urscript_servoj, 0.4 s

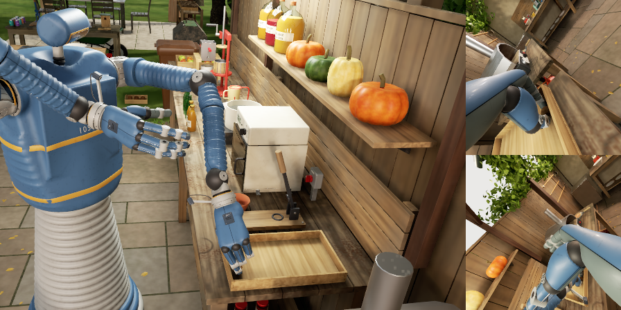R joints 143 29 39 141 8 62 43, 628 -17 519, 49 86 -15, 85 -51 -10, 154, tips 26 -17 196, 37 167 199, 7 168 200, -22 168 194. L joints 99 7 40 69 60 19 -132, 877 50 37, 26 22 -94, -70 72 -3, 8, tips 25 -50 198, 30 -98 200, 11 -70 105, -18 -66 93. Torso joints 388. Camera 1444 -928 1018, -48 76 -44, 82 57 7
servoj([2.4952, 0.5045, 0.6862, 2.4643, 0.1343, 1.0753, 0.7509]) # right
rq_move(0) # right
set_thumb([0.026, -0.017, 0.196]) # right
set_index([0.037, 0.167, 0.199]) # right
set_middle([0.007, 0.168, 0.200]) # right
set_ring([-0.022, 0.168, 0.194]) # right
servoj([1.7202, 0.1294, 0.6968, 1.2102, 1.0519, 0.3235, -2.3066]) # left
rq_move(241) # left
set_thumb([0.025, -0.050, 0.198]) # left
set_index([0.030, -0.098, 0.200]) # left
set_middle([0.011, -0.070, 0.105]) # left
set_ring([-0.018, -0.066, 0.093]) # left
set_torso([0.388])

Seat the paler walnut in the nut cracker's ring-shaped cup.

servoj([2.4950, 0.5043, 0.6863, 2.4659, 0.1339, 1.0775, 0.7511]) # right
servoj([1.7976, 0.1496, 0.6912, 1.2782, 1.1105, 0.3404, -2.3376]) # left
rq_move(255) # left
set_thumb([0.029, -0.077, 0.189]) # left
set_index([0.034, -0.072, 0.191]) # left
set_middle([0.011, -0.072, 0.102]) # left
set_ring([-0.018, -0.068, 0.091]) # left
